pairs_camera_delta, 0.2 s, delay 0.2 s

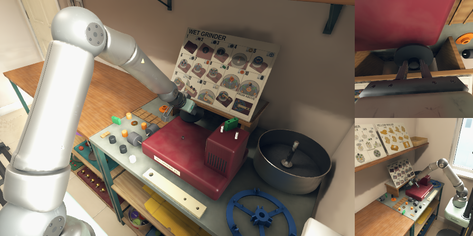R 59 -33 924, 42 28 86, -78 -37 50, 31. Base. Camera 1494, 0 -80 -60

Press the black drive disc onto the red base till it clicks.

position x=-24 y=+50 z=-74 rotation rx=-8.7 ry=-4.1 rz=+5.6 grip=-29
